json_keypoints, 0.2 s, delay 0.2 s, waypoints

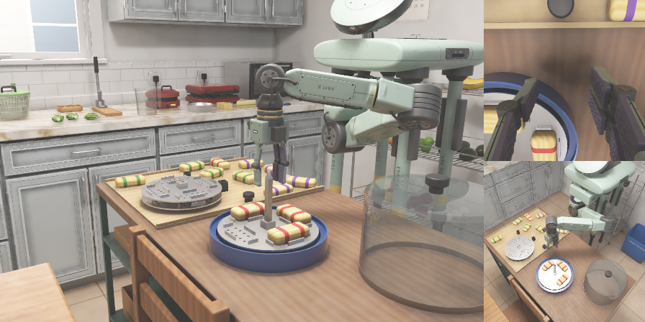R 612 118 99, 1 1 -100, -100 1 -1, 54. Base. Camera 1238 951 417, -53 -81 -26, -84 55 0
{"arm": {"points": [611.2, 117.3, 219.1, 648.6, 117.6, 99.3, 575.1, 118.6, 98.9]}, "base": [0.0, 0.0, 0.000]}

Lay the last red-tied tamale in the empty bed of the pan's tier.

{"arm": {"points": [587.3, 18.3, 212.5, 624.3, 18.6, 92.6, 550.7, 18.6, 92.5]}, "base": [-0.7, 0.1, 0.000]}
